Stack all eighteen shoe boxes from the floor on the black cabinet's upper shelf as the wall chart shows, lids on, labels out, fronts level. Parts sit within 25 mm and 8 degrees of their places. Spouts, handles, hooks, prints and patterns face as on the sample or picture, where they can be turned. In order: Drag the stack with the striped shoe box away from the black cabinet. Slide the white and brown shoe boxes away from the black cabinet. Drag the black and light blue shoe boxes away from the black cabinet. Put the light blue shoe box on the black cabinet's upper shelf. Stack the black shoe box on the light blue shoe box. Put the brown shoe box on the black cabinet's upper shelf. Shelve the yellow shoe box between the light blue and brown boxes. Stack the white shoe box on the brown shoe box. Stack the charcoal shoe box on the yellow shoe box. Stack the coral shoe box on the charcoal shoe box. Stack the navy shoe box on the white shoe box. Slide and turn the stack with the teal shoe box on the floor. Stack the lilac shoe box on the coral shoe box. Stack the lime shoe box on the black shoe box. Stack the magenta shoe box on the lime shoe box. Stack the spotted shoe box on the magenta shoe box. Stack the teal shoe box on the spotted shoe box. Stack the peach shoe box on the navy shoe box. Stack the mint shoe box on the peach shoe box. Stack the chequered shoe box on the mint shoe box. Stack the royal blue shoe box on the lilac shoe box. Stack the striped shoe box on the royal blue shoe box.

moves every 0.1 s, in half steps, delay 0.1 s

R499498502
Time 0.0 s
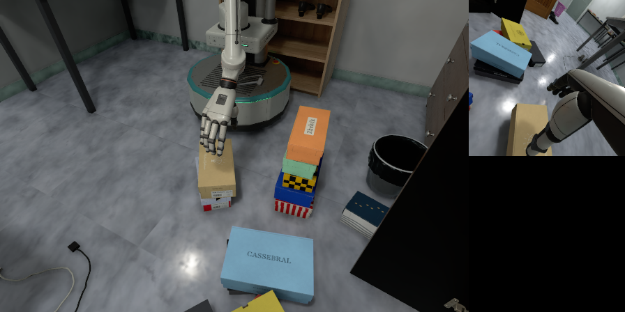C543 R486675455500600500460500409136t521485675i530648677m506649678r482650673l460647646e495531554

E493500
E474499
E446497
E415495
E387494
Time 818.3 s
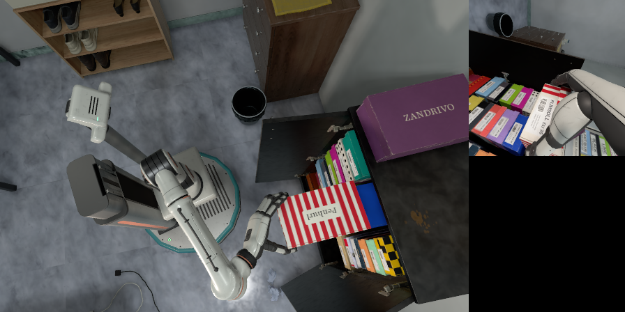C572 R531750267588544517481500598136t523482672i530653673m506652674r483658667l461648645e426717310

hold
hold
R500500502
hold
hold
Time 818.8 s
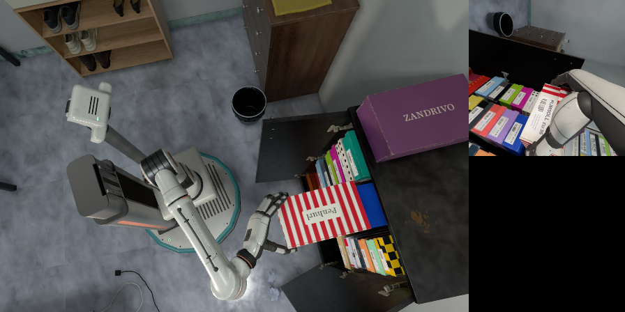C572 R531750267588544517481500598136t523482672i530653673m506652674r483658667l460648645e426717310

R498498502
hold
R504498502
R510498504502500500500
R520498506502500502500
R530500506500502504500
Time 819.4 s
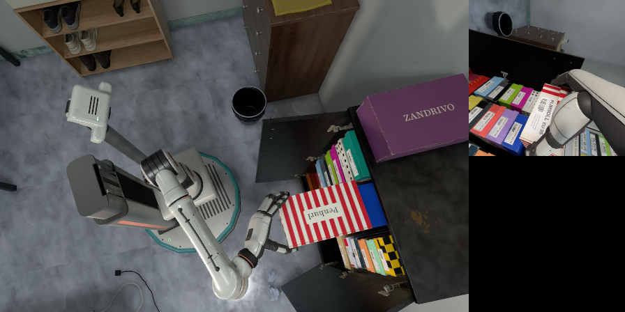C572 R532750268588544517481500598136t523482672i530653673m506652674r483658667l460648645e426717310

R542500508
R550502512500502500500
R556504512500502500500
R562504512
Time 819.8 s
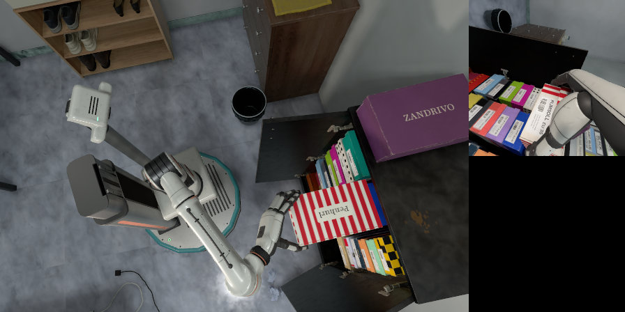C572 R542751269587547516482499598136t523482672i530653673m506652674r483658667l460648645e429718308

R566506514
R564506514
R564506514
R564506514
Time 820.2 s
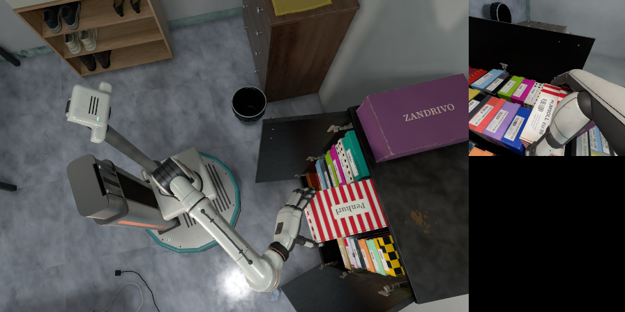C572 R556753272587547516483499598136t523482672i530653673m506652674r483658667l460648645e435720303

R564506514
R566506514
R564506514
R562506514
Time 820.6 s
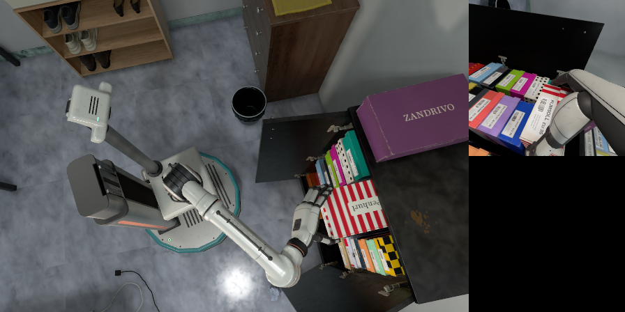C572 R571755275587547516483499598136t523482672i530653673m506652674r483658667l460648645e444722299

R556504514
R552502514
R546502512
R544502512
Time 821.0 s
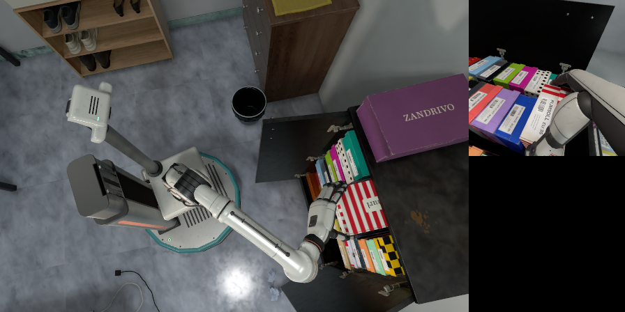C572 R584756278587547516482499598136t523482672i530653673m506652674r483658667l460648645e452726296

R538502510r501492503l502499500
R530502508
R522504506
R514504504
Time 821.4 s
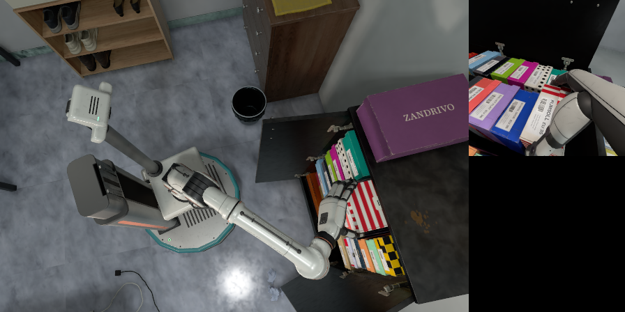C572 R592757280587547516483499598136t523482672i530653673m506652674r483658667l461647645e458730294

R506500504
hold
hold
hold
hold
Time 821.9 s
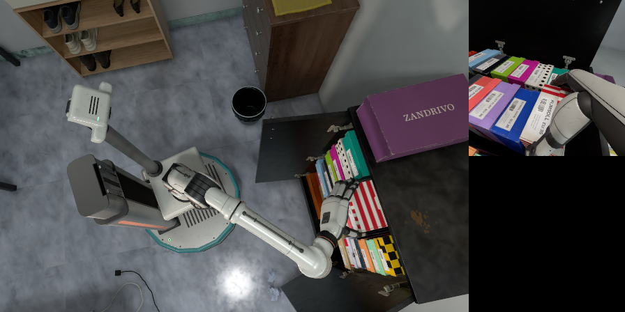C572 R593758280587547516483499599136t523482672i530653673m506652674r483658667l461647645e459730294

hold
R498496500
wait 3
R496500502
R496504502
R498506500
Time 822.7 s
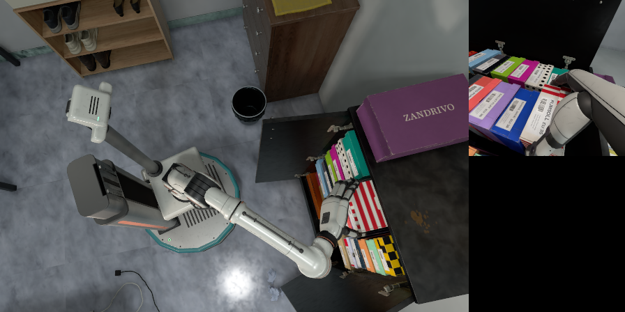C572 R593758280587547516483499599136t523482672i530653673m506652674r483658667l461647645e459730294

R498508500
R498510502
R498508502
R498508502
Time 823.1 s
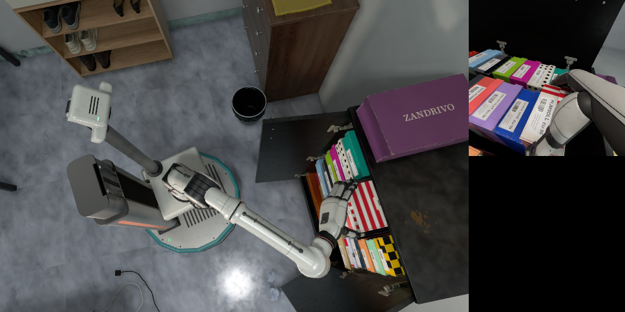C572 R593760280587547515483500599136t522482672i530652673m506652674r483658667l461648645e459730294

R498496502
hold
hold
R498498500
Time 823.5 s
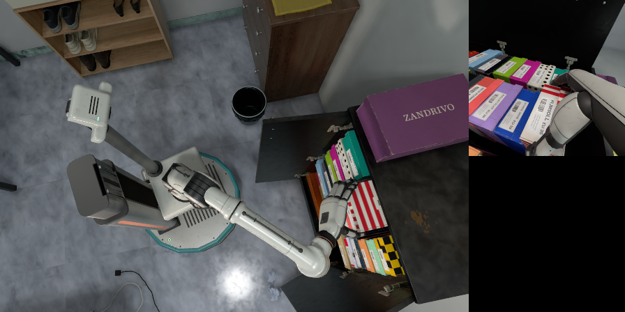C572 R593760280587547515483500599136t522482672i530652673m506652674r483658667l461648645e459730294

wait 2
Rt497516503i499484505m500495501r501495502l500499501
Rt499503501i500496501m500499500r500499501l500499500
Rt500499500i500500499m500501500r500501500l500501499
Rt500499499i500500499m500501499r500501499l500502498
Rt500499498i500501499m500502498r500501498l501503499
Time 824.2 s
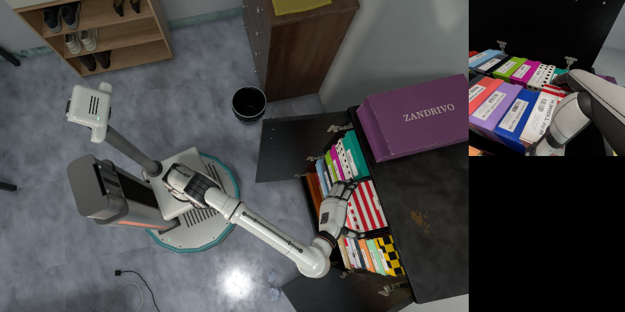C572 R593760280587547515483500598136t522479672i531655672m506654674r482660666l460648645e459730294

Rt500499498i500501499m500502498r501502498l501503498
Rt500495496i499507495m500509494r501505496l500509494
Rt499489494i499512492m500510494r500509493l500509493
Rt502490495i499510495m500509496r500507495
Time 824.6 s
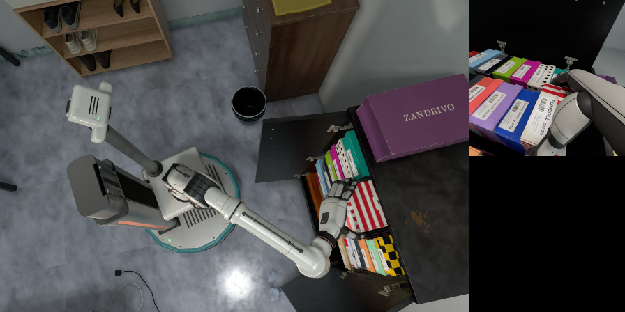C572 R593760280587546516483499598136t522474668i530660668m506660669r483664663l461653642e459730294

Rt499495497i500504498r500503499l500506496
Rt499498499i500500501m500502499r500499502l499505496
R492498500l499506495
R486498498
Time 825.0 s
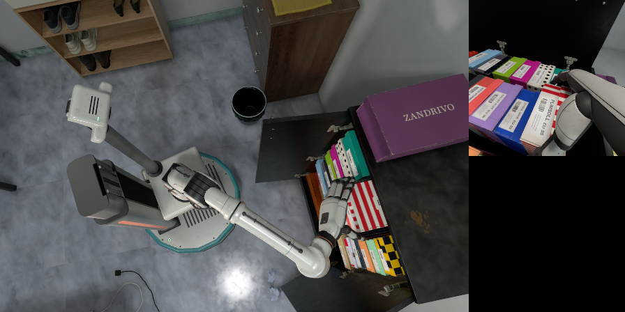C572 R593760280587546516483499599136t521467664i530667665m506667666r483669660l461661636e459730294

R476496496
R466496494
R458498492
R456500492t500503503i500495504m500497503r500496503l500495504
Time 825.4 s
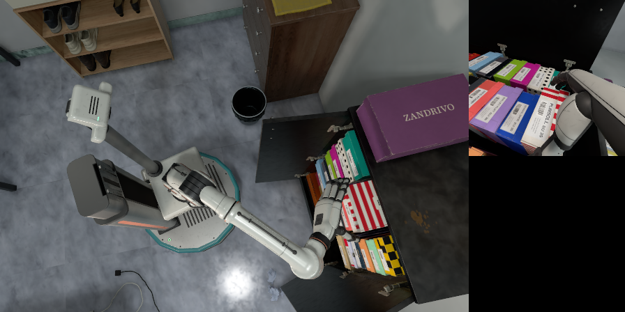C572 R587760279587546515483499599136t521466664i530667665m506667666r483668661l460664633e456728295

R462500494500498502500t500509506i500490507m500491507r500490507l500490508
R470498496500496500500t500511507i500486508m500488508r500488508l500488509
R480498496500494500500t501507504i500486508m500488508r500488508l500489508
R486498498500494500500t501504503i500489506m499488506r500488505l500490507
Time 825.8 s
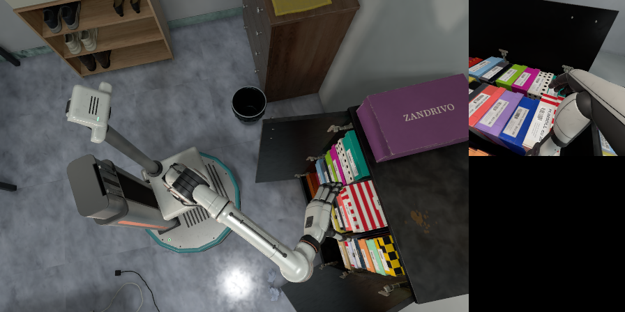C572 R580760277587546517481499598136t521475670i530655673m506657674r483657669l460653642e451726297

R490500496500494500500t500505503i500489504m499488503r500488503l500490506
R490500496500494498500t500507504i500488502m500488501r500489501l500491505
R488500498500494498500t500511504i500489500m500488500r500489500
R488498498500494500500t500513503i500490499m500488500r500488500l501493503
